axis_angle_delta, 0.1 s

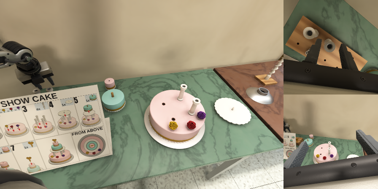R 259 -308 556, 76 63 -16, 65 -73 22, 110. L 421 600 158, 22 27 -94, 78 -63 1, 42. Base. Head 18 46. Camera 116 25 578, 66 21 -72, 31 -95 0

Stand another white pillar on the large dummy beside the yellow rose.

right position: 0.0 0.0 0.0
left position: 0.0 -0.1 -1.3; rotation: -0.08 0.79 -0.61 0.1
head: -0.1 0.0
